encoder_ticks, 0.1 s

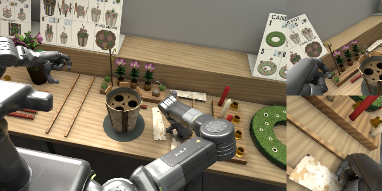R joints 98 50 -124 90 -106 79 -44, 480 -381 866, 1 19 -98, -2 -98 -19, 29, tips 15 16 111, 16 77 111, 7 44 68, -10 40 60, -21 40 54. L joints 66 36 -30 121 66 -94 52, 439 97 1176, 5 -39 -92, -95 28 -17, 39, tips 15 -10 115, 15 -84 116, 6 -44 74, -10 -40 66, -21 -39 60. Torso joints 326. Base. Camera -176 -280 1796, 68 8 -73, 17 -98 6
3158,2612,642,3067,847,2944,1546,29,15,16,111,16,77,111,7,44,68,-10,40,60,-21,40,54,2803,2456,1704,3428,2797,982,2637,39,15,-10,115,15,-84,116,6,-44,74,-10,-40,66,-21,-39,60,326,0,0,2048

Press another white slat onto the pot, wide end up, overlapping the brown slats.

3154,2611,642,3064,848,2939,1544,28,15,17,111,16,76,110,7,44,68,-10,41,60,-21,41,54,2803,2456,1703,3428,2797,982,2637,39,15,-11,114,15,-84,115,6,-44,74,-10,-40,66,-22,-39,59,326,0,0,2048
